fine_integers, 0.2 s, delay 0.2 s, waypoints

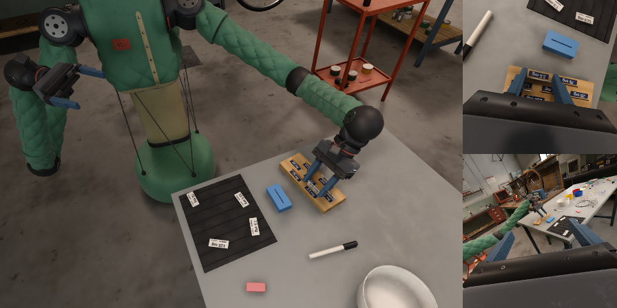R 576 -100 273, 54 84 -7, 83 -55 -12, 110. L 899 435 46, 16 -54 -83, -96 -27 -1, 49. Camera 1269 131 691, -64 13 -75, 26 96 -5
57615,-9991,27347,-17077,-8044,-14891,11000,89901,43468,4563,21602,-16365,6667,4908

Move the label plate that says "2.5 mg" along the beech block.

57616,-9949,27405,-17064,-8041,-14903,11000,89882,43506,3963,21685,-16424,6526,4302
